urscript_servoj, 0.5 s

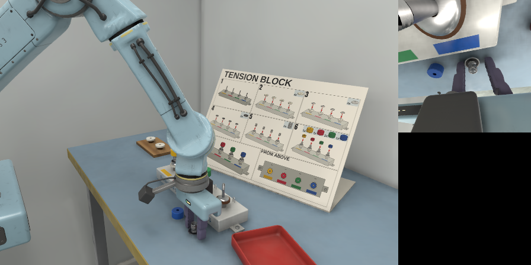R joints 38 45 2 105 -12 36 -43, 467 -303 15, -1 1 -100, 0 -100 -1, 34. Torso joints 518. Camera 161 -805 427, 51 79 -34, 84 -54 0
servoj([0.6692, 0.7865, 0.0400, 1.8315, -0.2106, 0.6209, -0.7554])
rq_move(134)
set_torso([0.518])

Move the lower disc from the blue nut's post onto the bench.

servoj([0.6777, 0.7203, 0.1008, 1.7427, -0.3134, 0.8060, -0.9506])
